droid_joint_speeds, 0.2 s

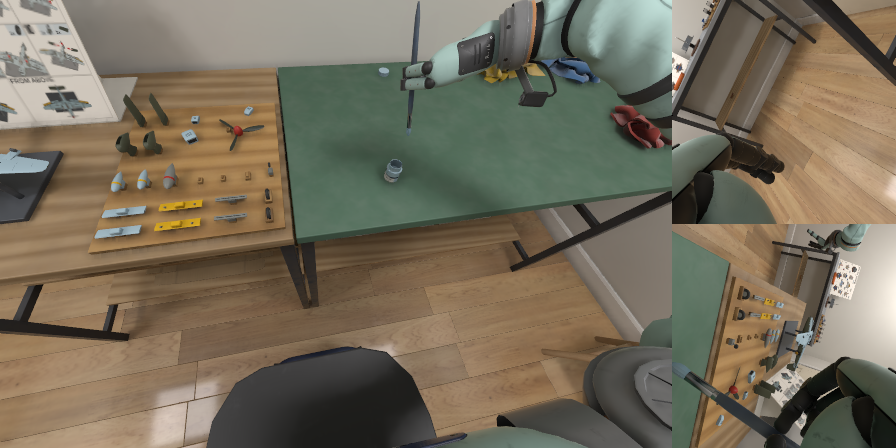R joints 63 85 -25 112 135 -56 -77, 555 -200 1024, 77 28 -58, -35 94 0, 0, tips 15 29 90, 16 45 92, 6 37 56. L joints -67 56 56 142 78 -105 122, 147 555 814, -22 -1 -98, -15 -99 4, 81, tips 13 10 103, 18 -89 104, 3 -90 105. Torso joints 135. Base. Camera 211 -15 1222, 48 -13 -87, -18 -98 5

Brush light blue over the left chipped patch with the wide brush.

[-0.37, -0.09, 0.02, 0.08, -0.18, 0.22, -0.22, 1.00, 0.000, 0.000, 0.000, 0.000, 0.000, 0.000, 0.000, 0.000, 0.000, 0.00, 0.00, 0.00, 0.00, 0.00, 0.00, 0.00, 0.00, 0.000, 0.000, 0.000, 0.000, 0.000, 0.000, 0.000, 0.000, 0.000, 0.000, 0.000, 0.000, 0.00]
